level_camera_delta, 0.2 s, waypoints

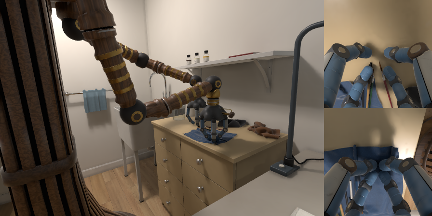R 247 329 811, 0 100 0, -97 0 26, 12, tips 0 -16 179, 16 0 179, 0 15 179, -16 0 179. L 228 319 1104, 4 100 7, 26 -7 96, 39, tips 0 30 179, 30 0 179, 0 -29 179, -30 0 179. Base. Camera 494, -1 18 98, 100 7 0

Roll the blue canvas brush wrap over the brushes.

R502502492501500499502t500498502i500499501m500500501r499499501 L498504500500500500510t500500500i500500500m501490504r500500500 B501500500
